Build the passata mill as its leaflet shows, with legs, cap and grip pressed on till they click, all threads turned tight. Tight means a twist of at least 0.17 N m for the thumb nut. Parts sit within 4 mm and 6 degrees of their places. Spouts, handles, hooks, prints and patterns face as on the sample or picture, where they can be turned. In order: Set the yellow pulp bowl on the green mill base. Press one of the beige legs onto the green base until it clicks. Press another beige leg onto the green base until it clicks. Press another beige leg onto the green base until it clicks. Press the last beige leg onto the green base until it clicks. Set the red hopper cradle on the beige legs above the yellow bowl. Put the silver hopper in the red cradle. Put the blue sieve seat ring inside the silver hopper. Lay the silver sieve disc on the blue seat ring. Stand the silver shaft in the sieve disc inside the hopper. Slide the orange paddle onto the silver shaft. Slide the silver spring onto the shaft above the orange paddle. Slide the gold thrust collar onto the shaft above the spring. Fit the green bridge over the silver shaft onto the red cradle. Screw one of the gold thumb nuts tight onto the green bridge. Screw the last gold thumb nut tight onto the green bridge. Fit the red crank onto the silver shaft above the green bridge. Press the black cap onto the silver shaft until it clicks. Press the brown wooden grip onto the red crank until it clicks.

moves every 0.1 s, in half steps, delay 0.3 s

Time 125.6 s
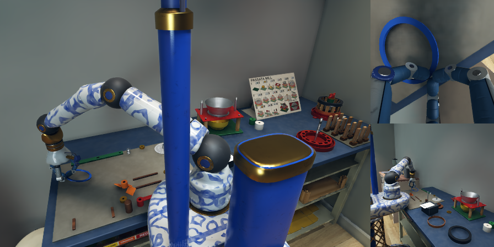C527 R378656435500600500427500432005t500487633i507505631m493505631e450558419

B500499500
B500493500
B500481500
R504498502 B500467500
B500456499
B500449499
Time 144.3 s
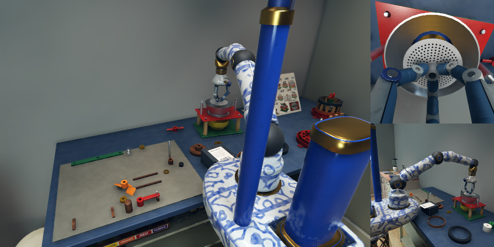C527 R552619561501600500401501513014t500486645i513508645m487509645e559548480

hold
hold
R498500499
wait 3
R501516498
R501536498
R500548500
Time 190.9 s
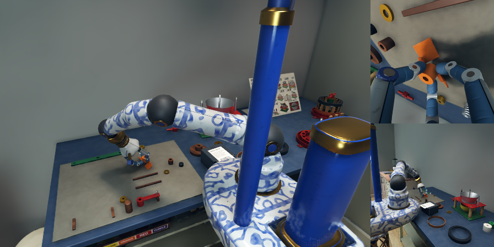C527 R453658469543584533412529538023t500480647i513508646m480511647e486568408

Rt500492500i510506500m493504500
Ri509505501m496503500
hold
hold
hold
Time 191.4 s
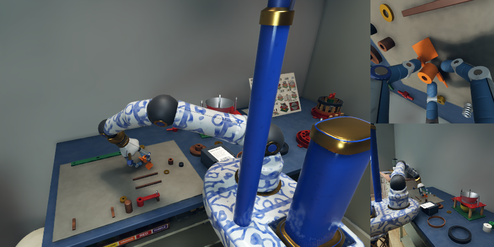C527 R453658469543584533412529538041t500471646i522513646m474515646e486568408

R500500500498500504500
R502498501495500506500
R503496504489500512500
R504494505486500520500
R506492505484500523500
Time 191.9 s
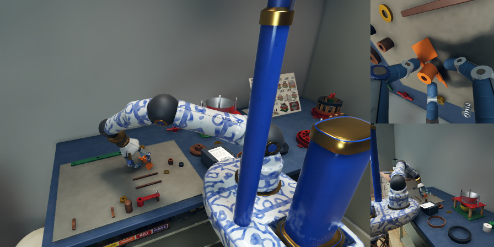C527 R453658469541585532412528538044t500470646i525515647m474515646e486567408

R506492505481500524500
R508494506478500525500e526452533
R507494508477500527500
R507494508480500526500
R506494505481500524500
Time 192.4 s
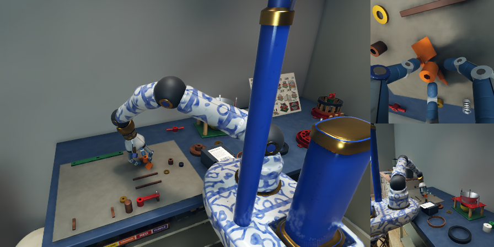C527 R454657470523595518407516534044t500470646i525515647m474515646e491555413

R504494505486500520500
R503496504489502512500
R502498501494500508500
hold
hold
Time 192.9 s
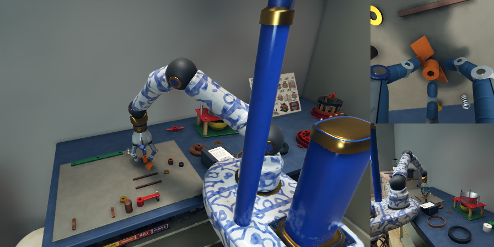C527 R455656471502600502405502533044t500470646i525515647m474515646e499544424

hold
hold
hold
R502500501
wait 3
R501502498t500504500i495497500m504497500
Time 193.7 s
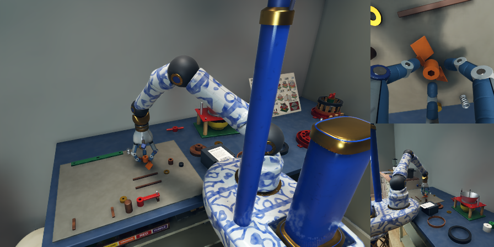C527 R455656471500600500405500532044t500470646i525515647m474515646e501543426

R500504500
R500504500t500504500
R502500501t500504500i495497499m504498500
R504484502t500504500i495497500m504498500
R506466505500498500500t500504500m504498500
R521454520500492500500t500504500i496498500m504498500
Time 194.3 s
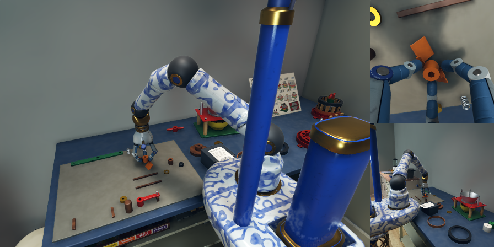C527 R455657471500600500405500532035t500474646i521512647m478513646e500543426

R541450539500484500500t500504500i495497500m504498500
R555448550501480498500t500504500i495497500m504498500
R563446557499478497500t500504500i495497500m504498500
R564444559501478498500t500504500i495497500m504497500e539472520
R566446560501478498500t500504500i495497500m504497500
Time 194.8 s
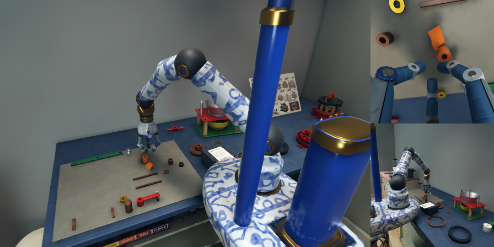C527 R462646477500600501403500524022t500480646i515509647m483510647e506537428

R566448560502478496500t500504501i495497500m504497500
R565450562502478496500t500504501i495497500m505498500
R565450562501478498500t500505500i495497499m505498500
R568450561501478498500t500506500m505498500
R568450561501478498500t500506500m505497500
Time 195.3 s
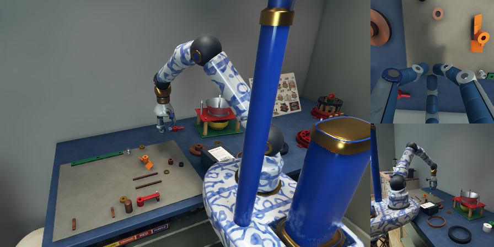C527 R480631494501600501400501503008t500486647i508505647m488506647e518529434

R568450561503478499500t500506500m505497500
R566452560503478499500t500503498i496497498m504497498
R568452561501478498500t500505497i493496497m507496496e523498521
R566452560501478498500t500506497
R565454562503478499500
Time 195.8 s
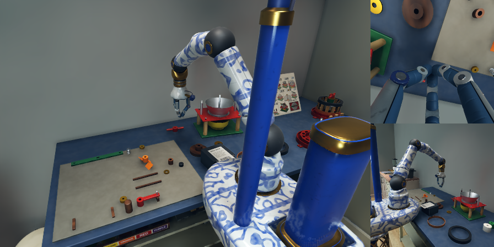C527 R499617511501600503402502481000t500492648i506504648m493504648e529525440

R567454563503478499500
R568454561503478499500i494496496
R568454561503478499500
R569456562503478499500
R568456564503478499500
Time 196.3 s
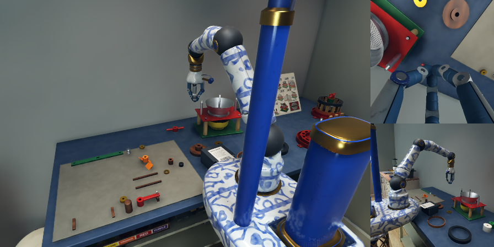C527 R517604528501600504408503461000t500492648i505504648m493504648e536525448

R568456564503478499500t500505497
R568458561503478499500i494497496
R569460562503478499500t500504497
R566464560503480499500i494497497
R559470557503482499500m506496497
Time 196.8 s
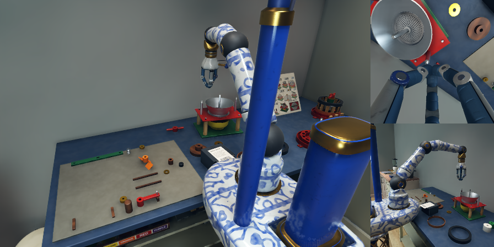C527 R536591546500600506419504442000t500493647i505504647m493504648e544529460

R544484541500486500500
R528496525500490500500m505497497
R512500511i495497497
R503500504
hold
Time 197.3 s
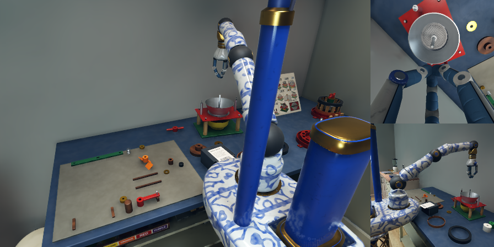C527 R552584560500600507430505429000t500492647i505504647m493503648e555544477

hold
hold
Rt500504498
hold
R498498499
Rm505497497
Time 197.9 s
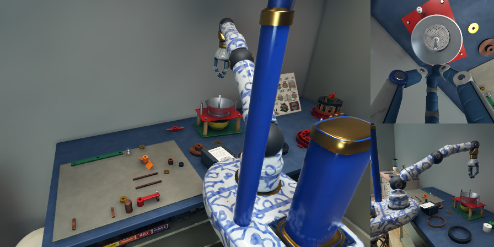C527 R553584561500600507430505428000t500492647i505503647m493504647e557547479

hold
hold
R486500488500506500500t500502498i498498497m502498497
R469504473499514502500t500492500i507504499m494503499
R449514454499524502500t500482500i517510500m484509500e455438439
R438526441499530502500t500480500i520511500m482510500
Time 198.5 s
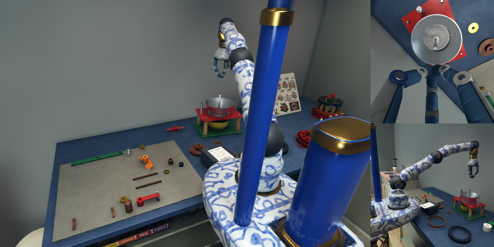C527 R552584560500600507430505429000t500492647i505503647m493503647e557547479

R431532433499534502500
R431536433497536501500i508505500
R430540435496536503500i503502500m497502500
R430540435496534503500m500501500
R430540435497534501500t500501500
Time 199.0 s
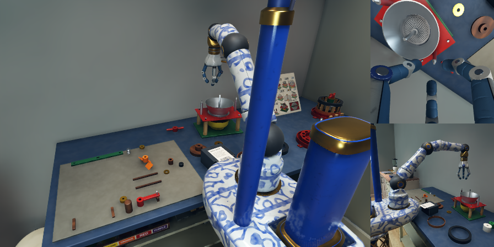C527 R536590546500600507414503450039t500472646i524514646m476513646e546531463

R430540435497534501500i499500500
R432540436498534504500i499499500m501500500e470488458
R432542436498534504500
R430542435497534501500
R432542436497536501500
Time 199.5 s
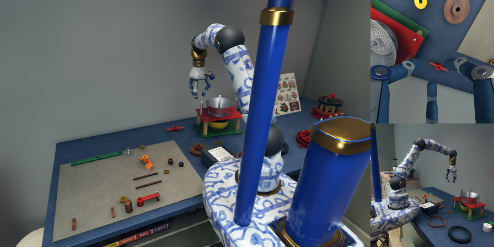C527 R517602528500600505402501481042t500472646i525515646m475514646e538524449

R432542436496536503500
R430542435496534503500
R432544436497534501500
R432544436497536501500
R432544436499536502500
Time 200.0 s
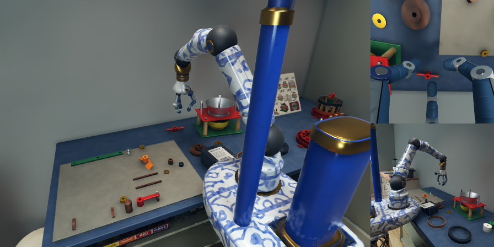C527 R498614510500600504401499515040t500472646i524514646m476514646e530523439

R432546436499534502500e457518469
R433546437497534501500
R433546437497534501500
R433546437497534501500
R435546438499534502500
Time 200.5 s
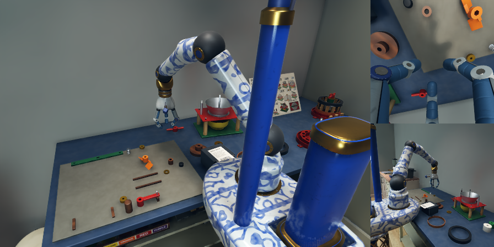C527 R478627492501600502412499547040t500472646i524514646m476514646e520527431

R437546443499532502500
R445544450497530501500
R461536462499522502500
R476524477499514502500e480518486
R491510491
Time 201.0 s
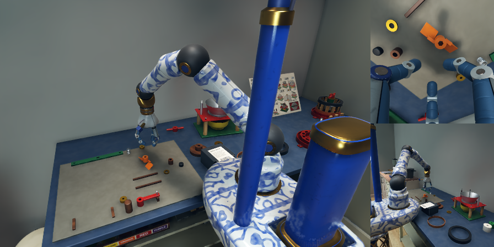C527 R460640475501600501431500573040t500472646i524514646m476514646e508534424

R498502499
R500500500
hold
R500502500
R500516500
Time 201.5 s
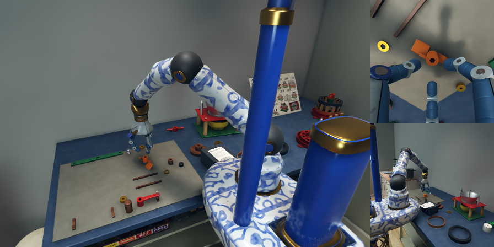C527 R456644471500600500438500579040t500472646i524514646m476514646e503539421

R500534500
R500544500
R502546501
R502538501502500501500
R500524500
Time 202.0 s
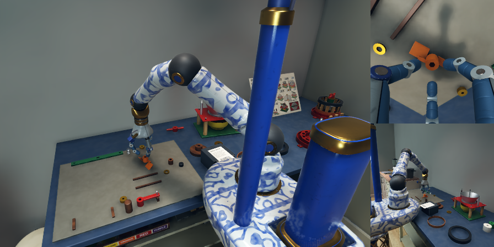C527 R455649471500600500438500578040t500472646i524514646m476514646e502541422

R500510500
hold
R500500500
hold
Rt500502500i498499500m502499500
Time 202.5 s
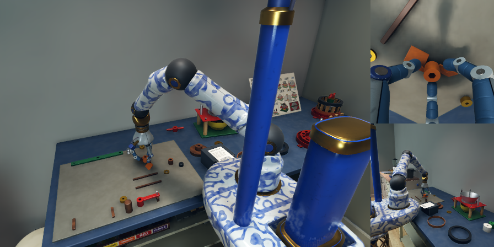C527 R456657471500600501438499579040t500472646i524514646m476514646e499544423

Rt500504500i496498500m504498500
Rt500504500
Rt500504500i496498500m504498500
Rt500504500i496498500m504498500
Rt500504500i496498500m504498500
Rt500504500i496498500m504498500
Rt500504500i496498500m504498500
